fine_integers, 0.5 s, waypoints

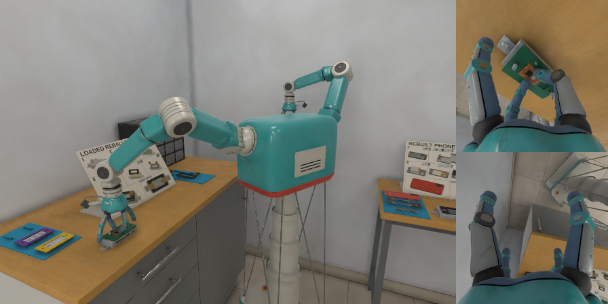R 319 -344 263, 0 0 -100, 0 100 0, 126, tips 0 -73 123, 72 0 123, 0 72 123, -72 0 123. L 95 726 40, 0 0 -100, 87 49 -1, 13, tips 0 13 124, 76 0 121, 0 -13 124, -75 0 122. Base. Camera -831 907 536, 79 -55 -26, -58 -82 -2
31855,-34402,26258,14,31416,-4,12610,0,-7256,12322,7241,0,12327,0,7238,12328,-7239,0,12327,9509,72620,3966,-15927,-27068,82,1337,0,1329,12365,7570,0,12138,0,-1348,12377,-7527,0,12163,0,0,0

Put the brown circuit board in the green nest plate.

31857,-34398,26255,14,31413,-4,12610,0,-7253,12323,7235,0,12329,0,7235,12329,-7235,0,12329,9533,72623,3861,-15933,-27070,80,2899,0,2199,12345,9565,0,10902,0,-2075,12282,-9576,0,10864,2,0,3
